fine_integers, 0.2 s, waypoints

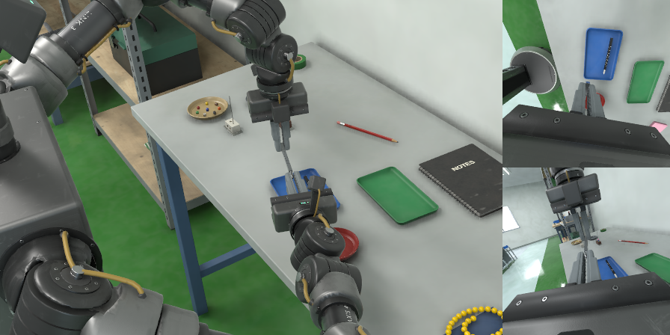R 529 106 166, 26 97 0, 97 -26 -2, 5. L 558 214 176, 1 1 -100, 97 -26 0, 6. Camera 97 -921 977, 27 78 -57, 91 -40 -11
52907,10578,16563,-14043,-10529,-13863,508,55788,21389,17609,-24891,-19148,-133,574

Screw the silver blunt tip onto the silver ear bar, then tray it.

52894,10676,16544,-15496,-5789,-9574,493,55762,21286,17604,-24909,-19150,-105,0
